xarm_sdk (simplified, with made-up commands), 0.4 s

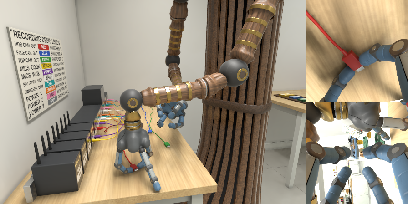R 436 0 176, 85 50 -16, -45 56 -69, 38, tips 0 -29 179, 28 0 179, 0 29 179, -29 0 179. L 592 -14 1, 0 -1 -100, -100 6 0, 18, tips 0 18 163, 146 0 157, 0 -19 163, -146 0 158. Base. Camera 918 526 436, -60 -76 -25, -78 63 -3
right.set_servo_cartesian([435.8, -0.1, 175.9, -102.9, 44.9, -69.0])
right.set_gripper_position(167)
right.move_thumb(0.0, -29.0, 178.7)
right.move_index(28.5, -0.3, 178.6)
right.move_middle(0.1, 29.0, 178.5)
right.move_ring(-29.0, 0.3, 178.9)
left.set_servo_cartesian([591.6, -13.8, 0.9, -179.8, -0.3, -93.2])
left.set_gripper_position(77)
left.move_thumb(0.0, 18.5, 163.3)
left.move_index(146.0, 0.1, 157.4)
left.move_middle(-0.1, -18.9, 163.4)
left.move_ring(-145.6, 0.3, 158.0)
base.move(0.0, 0.0, 0.0)

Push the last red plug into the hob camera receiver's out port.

right.set_servo_cartesian([436.1, -0.3, 175.7, -102.9, 44.9, -69.0])
right.set_gripper_position(165)
right.move_index(28.5, -0.3, 178.5)
right.move_middle(0.0, 29.1, 178.5)
right.move_ring(-29.1, 0.4, 178.9)
left.set_servo_cartesian([590.7, -13.3, -1.6, -180.0, -0.3, -93.2])
left.set_gripper_position(9)
left.move_thumb(0.0, 16.6, 160.7)
left.move_index(137.1, 0.1, 164.8)
left.move_middle(-0.1, -14.0, 159.3)
left.move_ring(-135.8, 0.3, 165.5)
base.move(0.1, 0.1, 0.0)
